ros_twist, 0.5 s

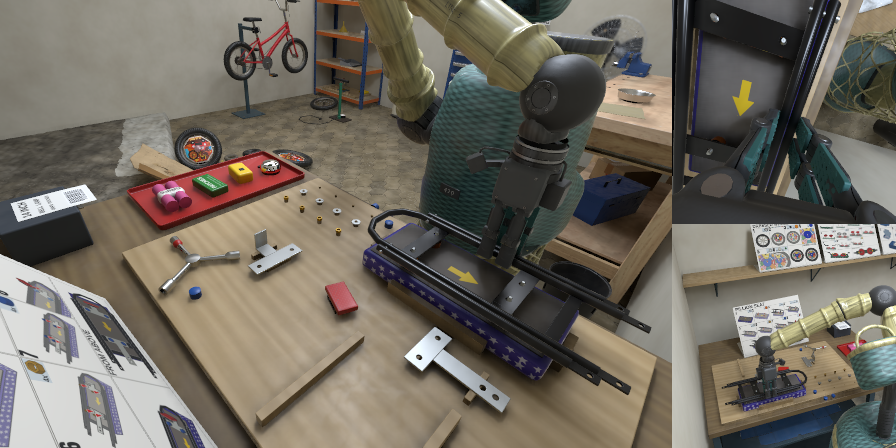R 491 269 90, 0 0 -100, -100 -8 0, 24. Camera 978 428 415, -55 -62 -56, -77 64 5

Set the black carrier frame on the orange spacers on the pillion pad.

twist: {linear: {x: 0.000, y: 0.000, z: -0.015}, angular: {x: 0.00, y: 0.02, z: 0.00}}
gripper: {position: 0.036}
